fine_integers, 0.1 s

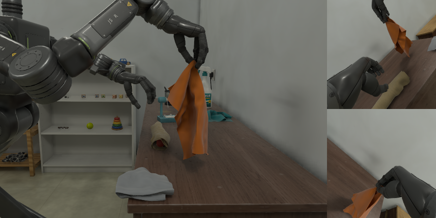R 623 -263 1097, 25 3 -97, 96 14 26, 0, tips 15 42 124, 24 50 126, 4 49 126, -13 47 121, -28 49 109. L 473 -42 952, 39 -16 -91, -84 34 -42, 34, tips 15 -22 125, 21 -72 126, 4 -71 126, -13 -72 122, -27 -74 109. Base. Camera 509 -996 1108, 4 98 -18, 100 -4 1
62268,-26273,109735,19371,22334,2894,0,1503,4222,12425,2439,5000,12564,380,4871,12552,-1268,4682,12123,-2763,4863,10943,47287,-4231,95223,-15968,23669,-5228,3413,1479,-2221,12459,2075,-7157,12561,371,-7110,12563,-1251,-7157,12159,-2737,-7352,10936,0,0,0

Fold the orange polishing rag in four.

61660,-26259,109700,19380,22346,2884,17,1730,6229,11594,1977,3651,11973,449,4343,12250,-1263,4708,12161,-2754,4860,10943,46668,-4204,95220,-15975,23675,-5224,3429,1491,-2197,12461,2072,-7163,12559,373,-7117,12560,-1247,-7148,12155,-2729,-7351,10931,542,1,0
